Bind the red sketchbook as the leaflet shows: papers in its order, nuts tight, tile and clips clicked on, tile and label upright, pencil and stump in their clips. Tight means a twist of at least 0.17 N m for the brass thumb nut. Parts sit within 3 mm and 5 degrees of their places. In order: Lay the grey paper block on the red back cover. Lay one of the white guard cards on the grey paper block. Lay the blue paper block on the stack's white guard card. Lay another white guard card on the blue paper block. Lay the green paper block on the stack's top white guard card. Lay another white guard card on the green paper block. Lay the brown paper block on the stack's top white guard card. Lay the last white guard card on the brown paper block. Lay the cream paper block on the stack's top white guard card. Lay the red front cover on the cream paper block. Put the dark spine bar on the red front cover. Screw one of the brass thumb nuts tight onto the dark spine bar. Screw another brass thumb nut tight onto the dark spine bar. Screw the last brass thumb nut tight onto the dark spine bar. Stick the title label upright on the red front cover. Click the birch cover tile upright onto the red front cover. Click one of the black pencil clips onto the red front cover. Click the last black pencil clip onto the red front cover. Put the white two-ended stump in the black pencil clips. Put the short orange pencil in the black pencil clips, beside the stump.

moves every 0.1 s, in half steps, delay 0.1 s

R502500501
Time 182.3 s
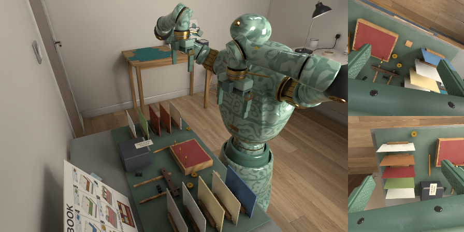C533 R505588488501600501557500418110e482559552 L548603420500600500558500419110e604557373

L502500501 B501505496
B504517484
B508532470
R503498495 L503500495 B511544460
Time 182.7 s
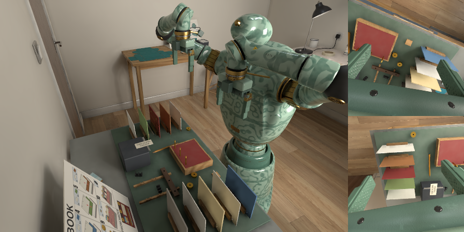C533 R507588487501600500553500415110e487559551 L547603416500600500554500416110e600557366

B512548456
B512546457
B510538465
B506524478
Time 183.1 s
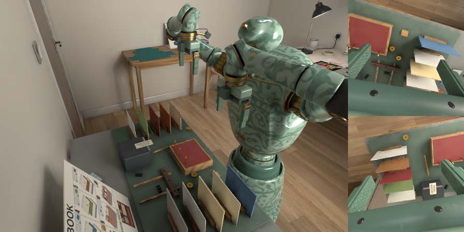C533 R512588480501600501544500410110e497559547 L544603406500600500545500411110e592557353

hold
hold
hold
hold
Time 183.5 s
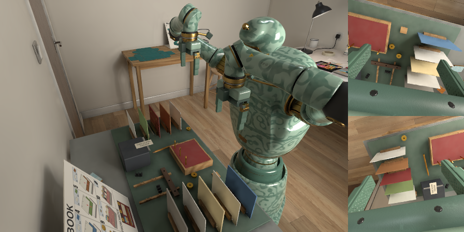C533 R513588480501600500541500409110e501559546 L543603404500600500542500409110e588557348

hold
hold
hold
hold
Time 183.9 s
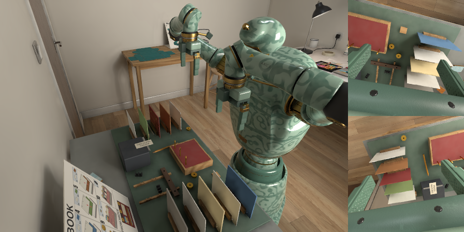C533 R513588479501600500541500409110e501559546 L543603404500600500543500410110e589557348

hold
R502496501 L502496501
R504486502e507484503 L504486502e510476507
R505470503e515466505 L504470502e521454512
R507456503499500502500e519454507 L505456503499500502500e523442516
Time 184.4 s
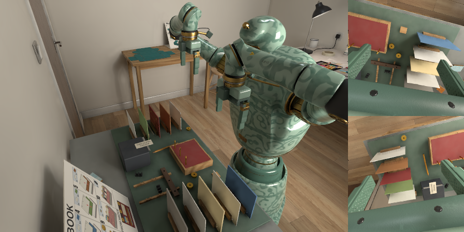C533 R513585479501600500541500409110e503555547 L543600404500600500543500410110e591551349

R504448502e520448505 L505448503e523440518
R501448498e521446503 L502448501e519442516
R501454498e519450502 L500452500e515448514
R502462501e513458504 L500460500e511456510
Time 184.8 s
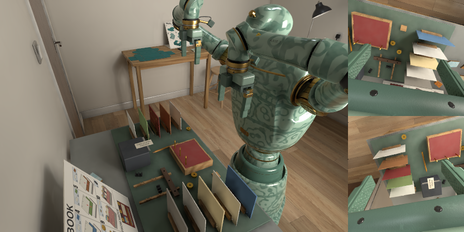C533 R513575479500600500541500409110e506547547 L544590404499600500543500410110e594542352

R502460501e513458504 L500462500e511456510
R500460500e514456503 L500462500e511456510
R500462500e513458502 L500462500e511456510
R500462500e512458503 L500462500e509456509
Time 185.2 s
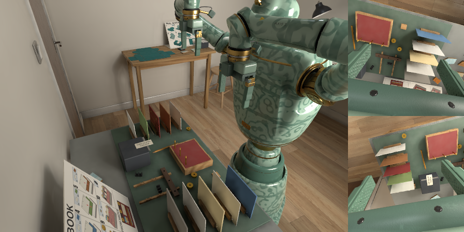C533 R513566479500600500541500409110e510535548 L544581404499600500543500410110e597529355

R498462499e512456503 L498464499e509456509
R498472499500500500500e510460503 L498470499e505458507
R498486499501500498500e504478502 L500486500501500498500e502474505
R498496499e502492501 Le501490503
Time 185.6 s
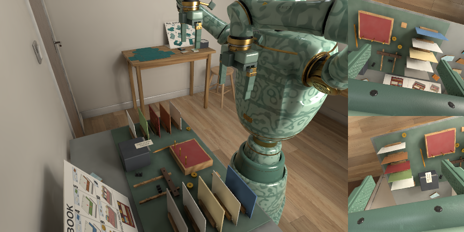C533 R513560479501600500541500409110e512527548 L543575404500600500543500410110e598521357

L498500499
hold
hold
hold
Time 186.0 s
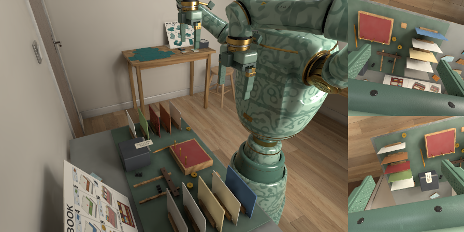C533 R513560479501600501541500409110e512527548 L543575404500600500543500410110e598521357

hold
R501500498498500499500
R503502495496502498500
R506502492494502499500e500502500
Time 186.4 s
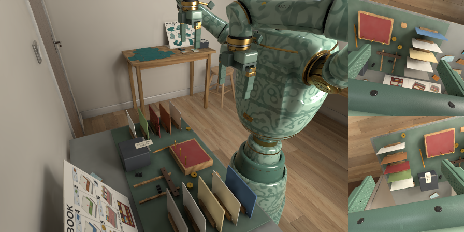C533 R513560479501600500541499409110e512527548 L543575404500600500543500410110e598521357

R509504486492504498500e500502504
R511506483489506495500e498504504
R513506477486506493500e497508505
R517506475482508491500e497510505
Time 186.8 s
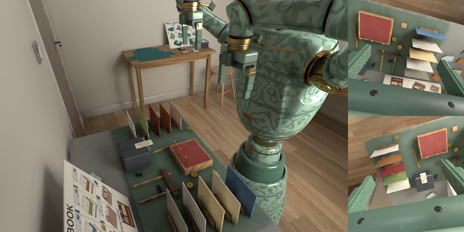C533 R515562475504600491537490408110e512529549 L543575404500600500543500410110e598521357

R523506471481510489500e496512509
R528504465478512485500e496512509
R534500461476516482500e497512510
R538496458474518476500e497516512
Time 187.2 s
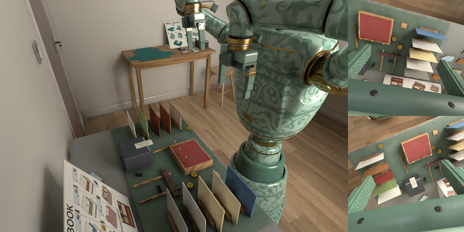C533 R521563467513596475526472407110e511531551 L543575404500600500543500410110e598521357

R544490455471520468500e496518513
R549484453469524463500e496520513
R554476453472528457500e494522513
R555464451472530448500e496520513
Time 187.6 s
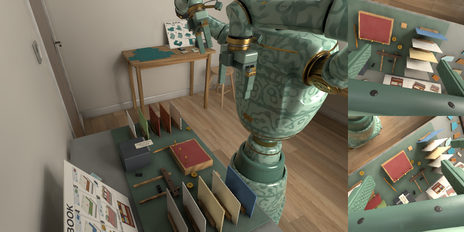C533 R529560458528585455504452412110e510533552 L543575404500600500543500410110e598521357

R555454451472532442500e497520516
R552444456474534434500e498520517
R546432460476536426500e498524519
R537424465479538419500e498526519
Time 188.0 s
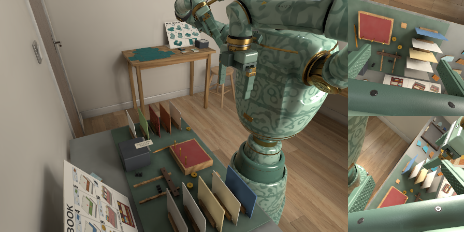C533 R540550448545557432459446427110e509537555 L543575404500600500543500410110e598521357

R524418469481536411500e498526517
R508414475484536404500
R489412481487536398500
R473416487487534394500
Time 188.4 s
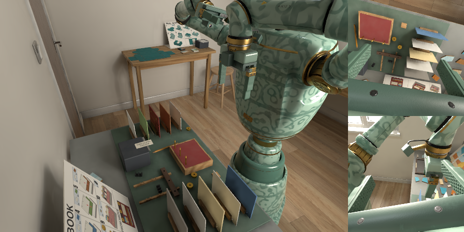C533 R544532441547515413415483450110e509541558 L543575404500600500543500410110e598521357

R454426493489532390500
R436440495492528383500
R418458489497524372500
R408482480502520363500e490510484
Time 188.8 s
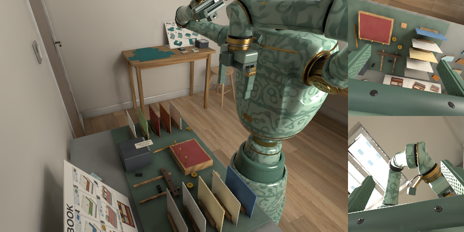C533 R529517439517477404429564472110e509547561 L543575404500600500543500410110e598521357

R406512470506518359500e485506477
R410540465509516358500e482504469
R415566465512518361500
R423588471512524366500
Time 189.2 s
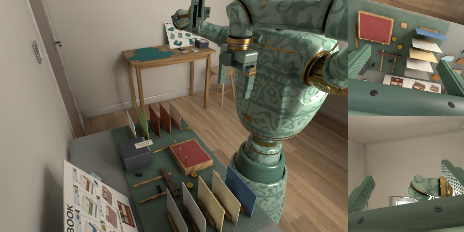C533 R510525432480484403518596481110e505548555 L543575404500600500543500410110e598521357

R437608478514530371500
R452620488516534379500
R471624499520538390500
R488626510522540400500e488498465
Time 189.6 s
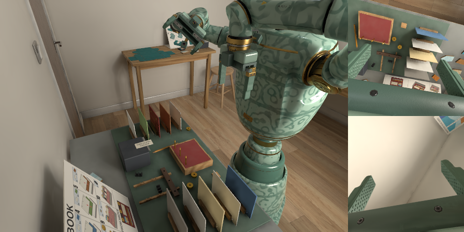C533 R500547430460518410579556476110e503550549 L543575404500600500543500410110e598521357

R502622519524542409500e488506461
R514616527526544419500e489504463
R524604534528544429500e491502463
R530590539530542439500e492502465
